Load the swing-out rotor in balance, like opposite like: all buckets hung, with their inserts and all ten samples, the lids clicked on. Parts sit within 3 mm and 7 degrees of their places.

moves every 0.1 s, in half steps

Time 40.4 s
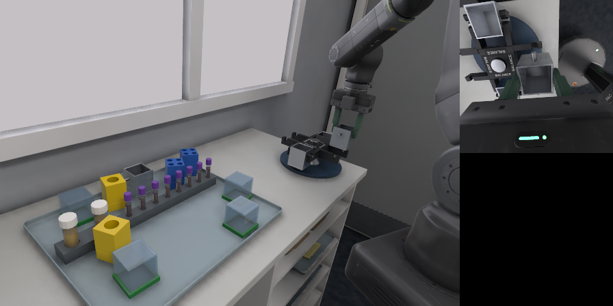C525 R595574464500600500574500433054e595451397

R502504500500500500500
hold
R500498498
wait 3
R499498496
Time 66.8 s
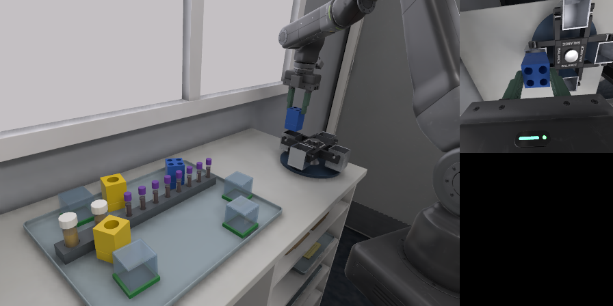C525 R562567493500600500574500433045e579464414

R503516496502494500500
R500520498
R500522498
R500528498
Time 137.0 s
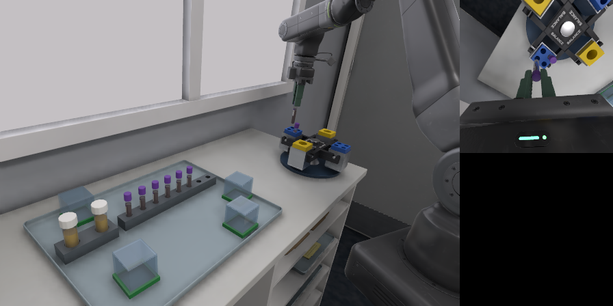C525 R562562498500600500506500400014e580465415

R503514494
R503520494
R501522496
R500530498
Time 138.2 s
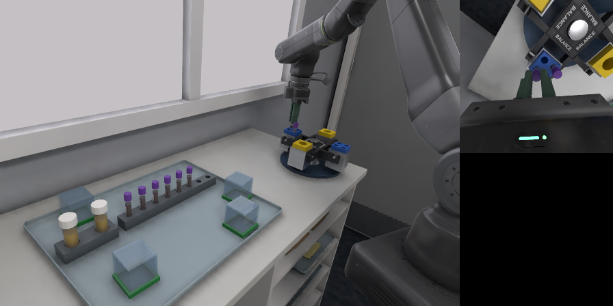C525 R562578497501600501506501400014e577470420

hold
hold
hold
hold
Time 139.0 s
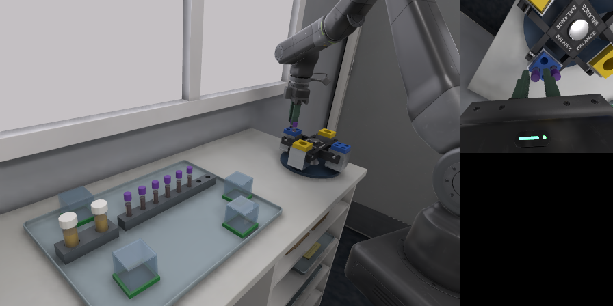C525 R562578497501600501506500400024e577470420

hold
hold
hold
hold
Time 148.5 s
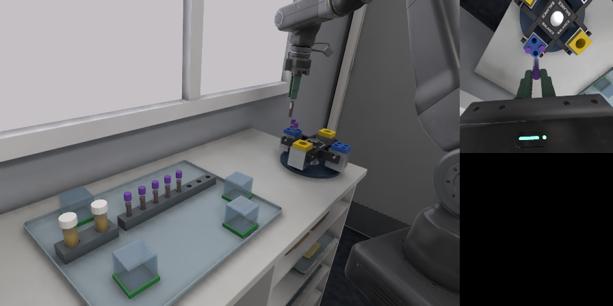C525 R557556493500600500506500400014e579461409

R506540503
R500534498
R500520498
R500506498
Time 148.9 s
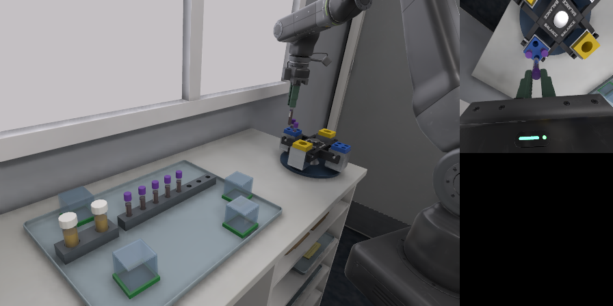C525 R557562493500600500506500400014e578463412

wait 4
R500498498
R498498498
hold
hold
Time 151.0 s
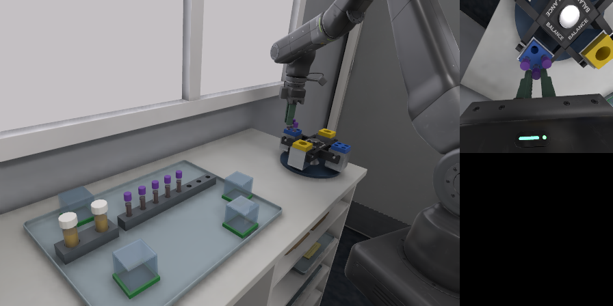C525 R557578493500600500506500400014e575469417

R500502498
hold
hold
hold
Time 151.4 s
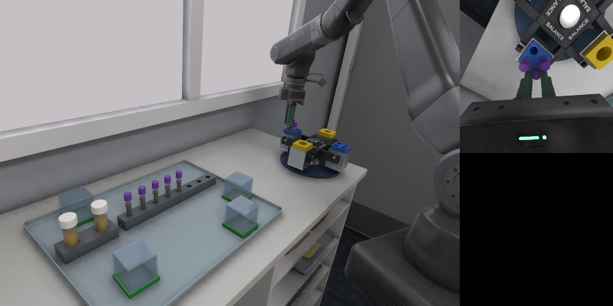C525 R557578493500600500506500400014e575469417

hold
hold
hold
hold
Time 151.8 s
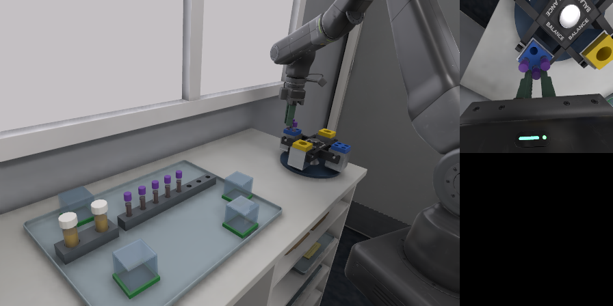C525 R557578493500600500506500400014e575469417

hold
hold
hold
hold
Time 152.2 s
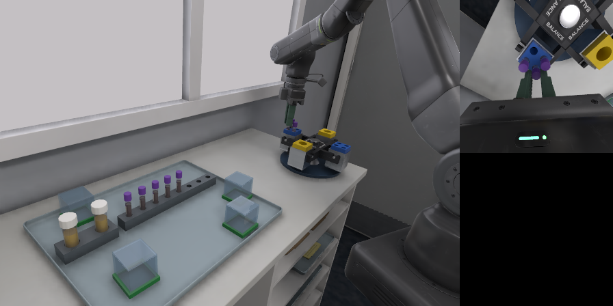C525 R557578493500600500506500400014e575469417

hold
hold
hold
hold
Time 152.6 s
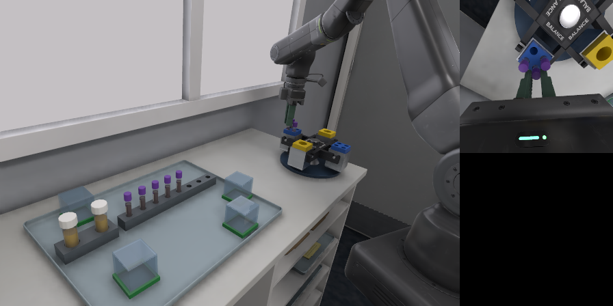C525 R557578493500600500506500400014e575469417

R500498498500500500510
R500498498500500500508
hold
hold
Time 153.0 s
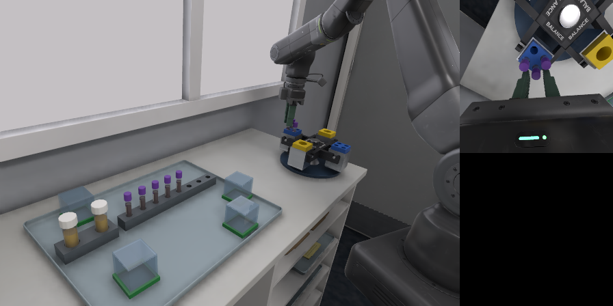C525 R557578493500600500506500400024e575469417

hold
hold
hold
hold
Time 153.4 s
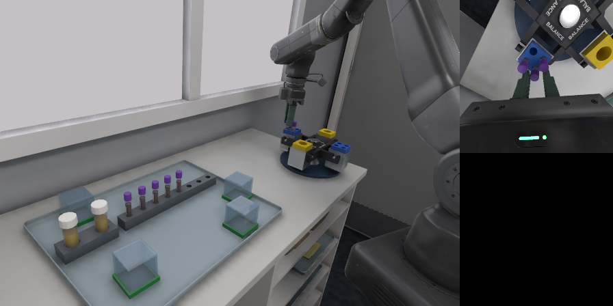C525 R557578493500600500506500400022e575469417

hold
hold
hold
hold
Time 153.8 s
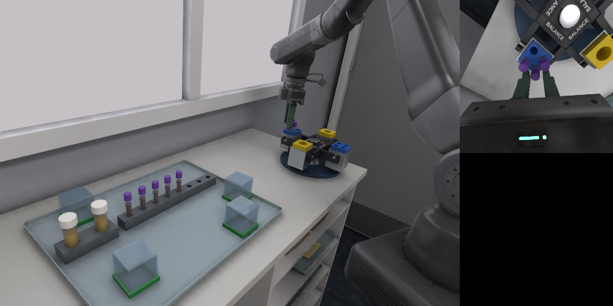C525 R557578493500600500506500400022e575469417

hold
hold
hold
hold
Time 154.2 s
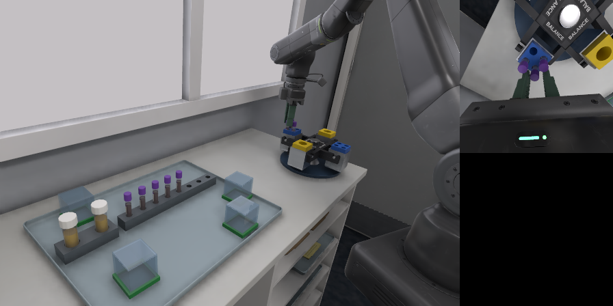C525 R557578493500600500506500400022e575469417

hold
R502484498
R501470496
R491462489
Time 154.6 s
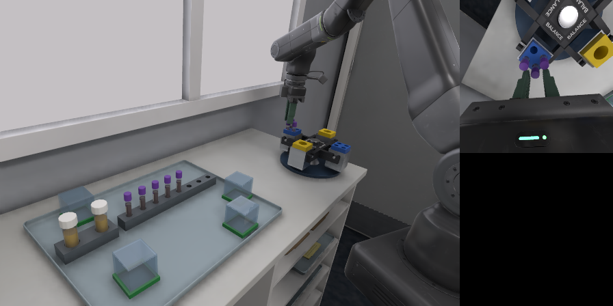C525 R557575493500600500506500400022e576467416

R479464477500500500503
R461472459
R445480442
R435488431
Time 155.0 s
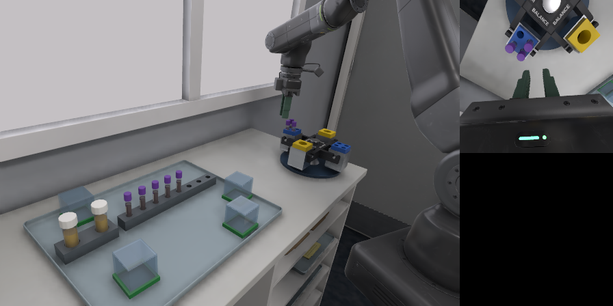C525 R549569485500600500506500400025e573463409

R429494424
R427498424
R427500424
R429502424
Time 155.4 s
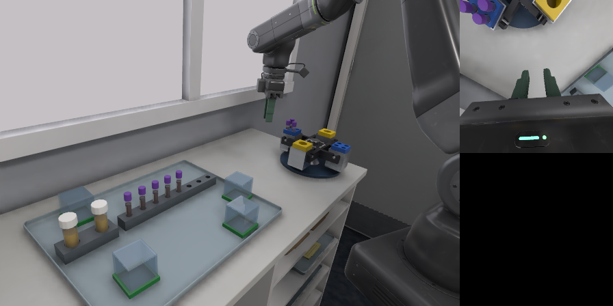C525 R533569469500600500506500400025e568459399

R429504424
R429504426
R429506424
R429508424
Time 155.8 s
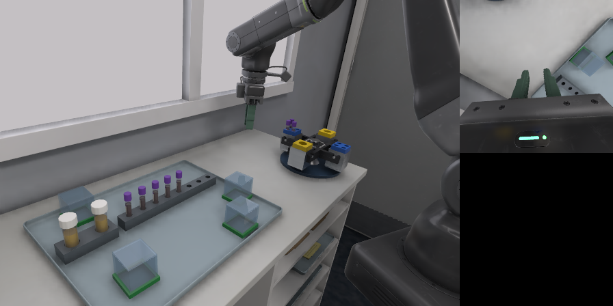C525 R517570453500600500506500400025e561458391

R429508426
R431508426
R431510426
R429512424
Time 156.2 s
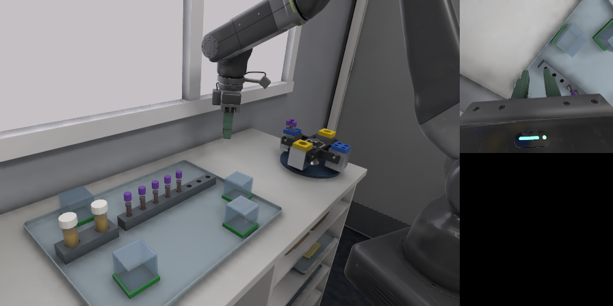C525 R501573437500600500506500400025e554459384

R429514426
R431514426
R433514427
R438516433
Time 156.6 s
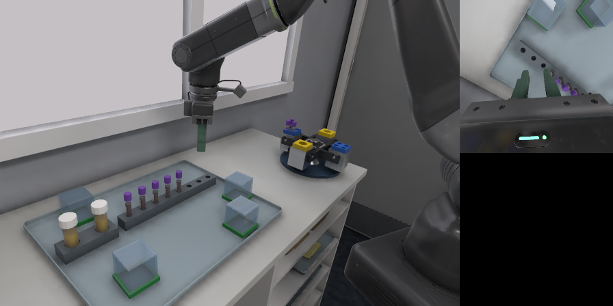C525 R485576421501600500506500400025e546462377

R447516443
R463514459
R477510473
R490504487
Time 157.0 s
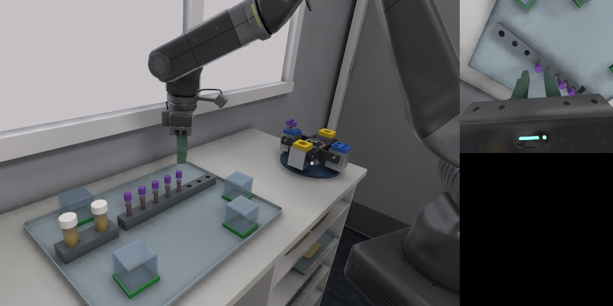C525 R476580411500600500506500400025e540466373

hold
hold
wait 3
R504498499
hold
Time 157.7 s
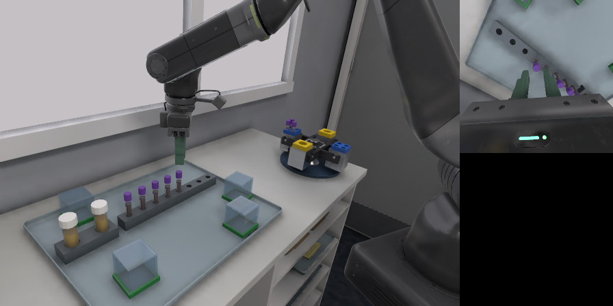C525 R476580411500600500506500400025e540466373

R504498501
hold
hold
R502512498
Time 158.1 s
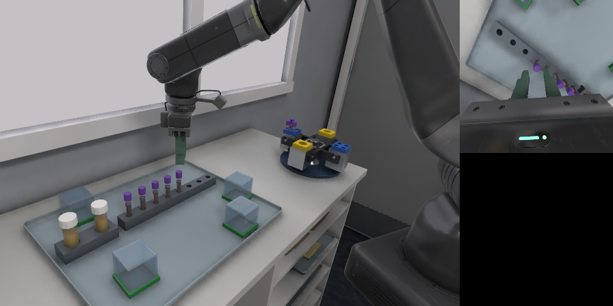C525 R476580411500600500506500400025e540466373

R502526498
R502532500
R504530501
R504528501
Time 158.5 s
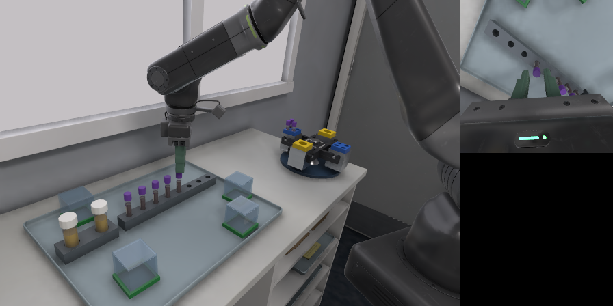C525 R476586411500600500506500400025e537468374

R502524498
R502516498
R502508498
R502504500
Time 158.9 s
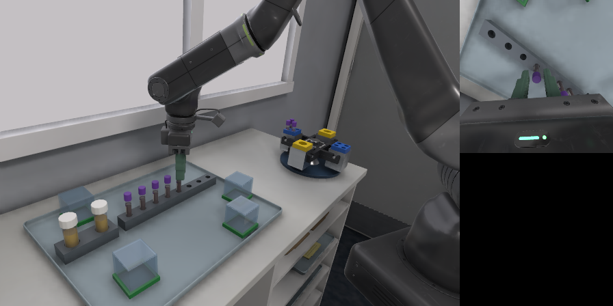C525 R476590411500600500506500400025e535470374

hold
hold
R502498498500500500495
hold
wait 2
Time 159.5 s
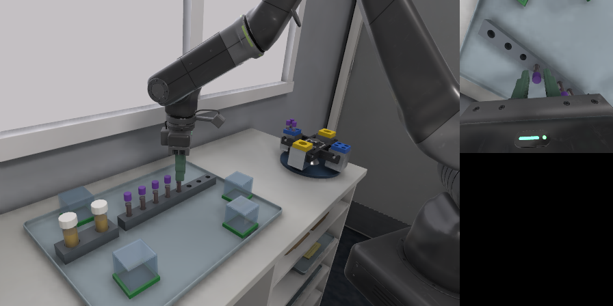C525 R476591411500600500506500400021e535471374

R502498498500500500495
hold
R502498500500500500495
hold
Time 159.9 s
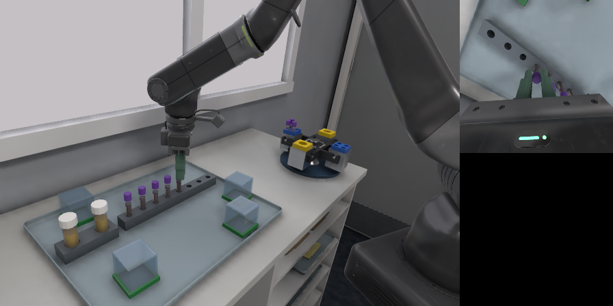C525 R476591411500600500506500400014e535471374

hold
hold
R502482498502500502495
R504466499
R506450501500500500500
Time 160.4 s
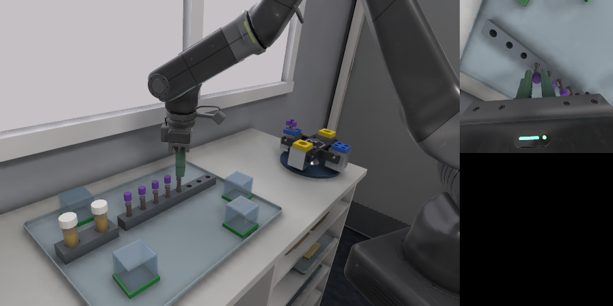C525 R476587411500600500506500400014e537469374

R509442505
R524444519
R544452536
R561456555
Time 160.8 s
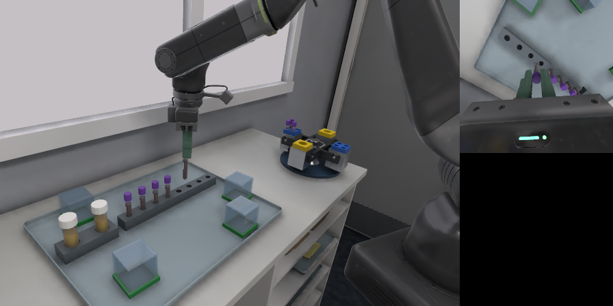C525 R481576415500600500506500400014e544463374

R574458564
R580462569
R580466569
R580468569
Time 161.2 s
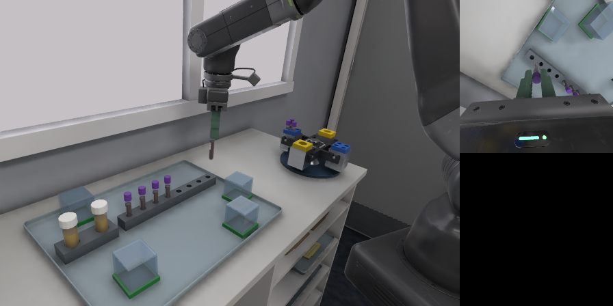C525 R497568430500600500506500400014e555457380

R580470569
R581470571
R581472571
R582474569
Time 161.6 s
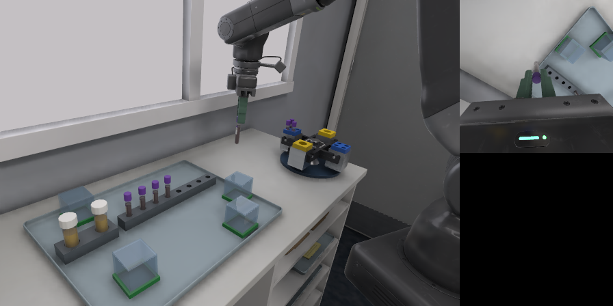C525 R514562446500600500506500400014e564454385

R582476569
R581476571
R581476571
R581478571
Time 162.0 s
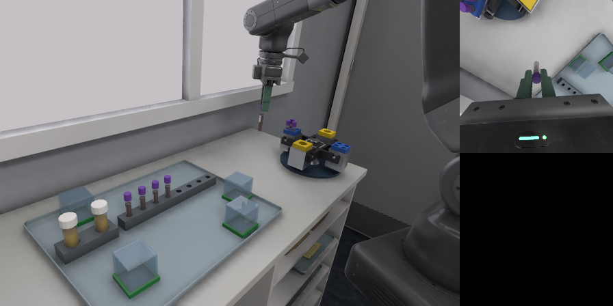C525 R532557461500600500506500400014e572454391

R581480571
R581482571
R581484571
R581488571500500498500
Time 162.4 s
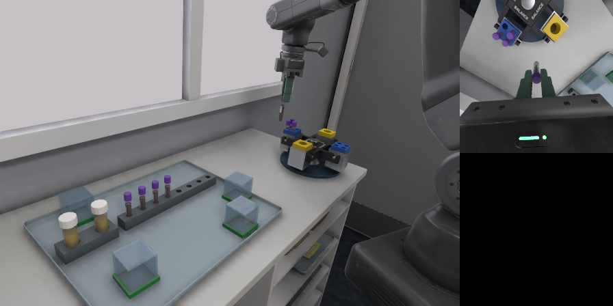C525 R549553477500600500506500400014e578455398

R580490569
R572498564
R563506555
R542524534
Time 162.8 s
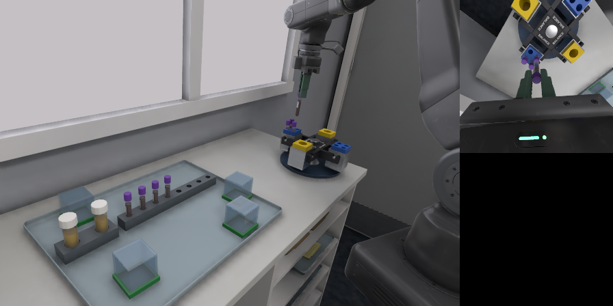C525 R565553491500600499506499400014e583459408

R520538517
R505542505
R502534498
R501518496
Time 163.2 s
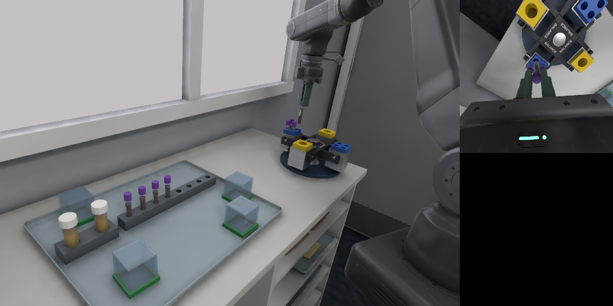C525 R568561494501600500506500400014e582462412

hold
hold
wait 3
R498500498
hold
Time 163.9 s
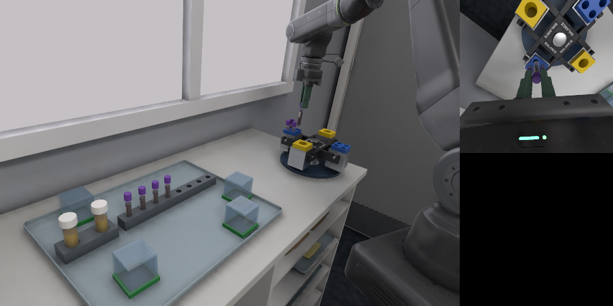C525 R567562494501600500506500400014e582462412

hold
hold
R498506500
R498514500
R498520500
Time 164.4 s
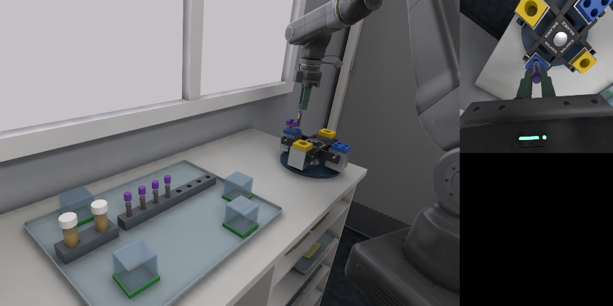C525 R567564494501600500506500400014e582463413

R500522498
R500528498
R502534498
R503538496
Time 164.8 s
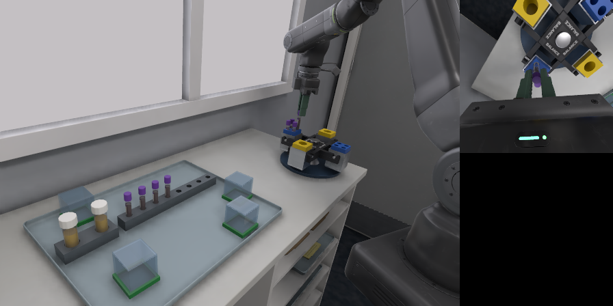C525 R567571494501600500506499400014e581465415

R503536496
R501530496
R500522498
R500512498
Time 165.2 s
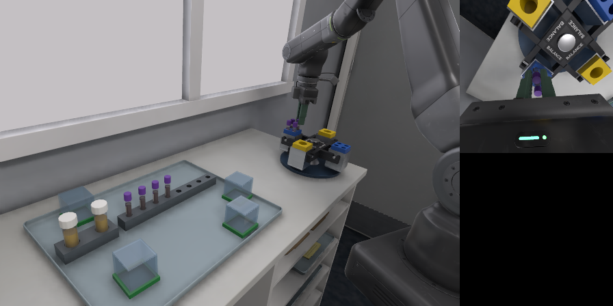C525 R567578494501600500506500400014e580467418

R500506498
hold
hold
hold
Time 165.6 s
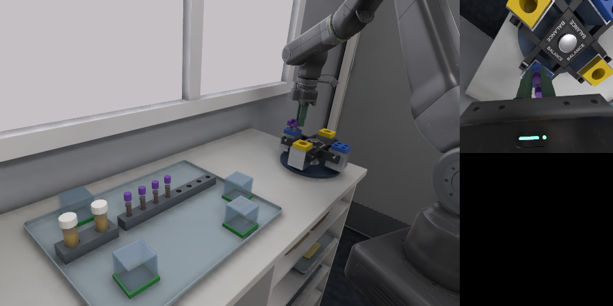C525 R567578494501600500506500400014e580468418

hold
hold
hold
hold
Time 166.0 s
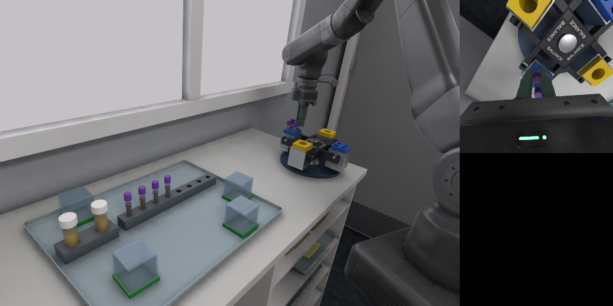C525 R567578494501600500506500400014e580468418

hold
hold
hold
hold
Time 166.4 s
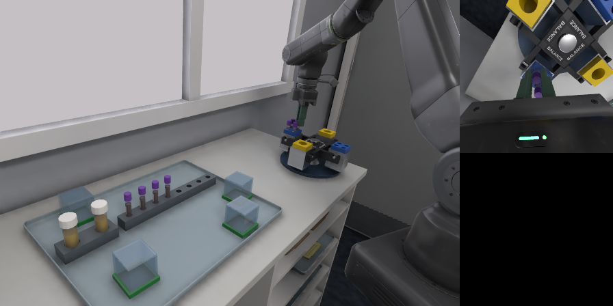C525 R567578494501600500506500400014e580468418

hold
hold
hold
hold
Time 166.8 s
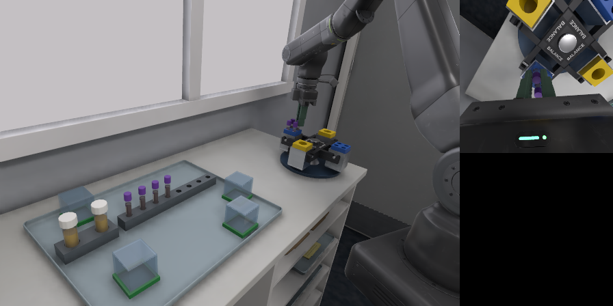C525 R567578494501600500506500400014e580467418

hold
R500498498500500500510
R500498498500500500508
hold
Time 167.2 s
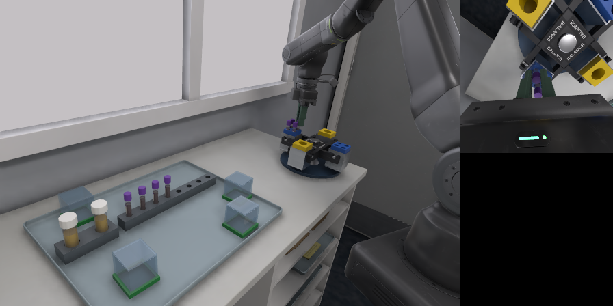C525 R567578494501600500506500400018e580468418

hold
hold
hold
hold
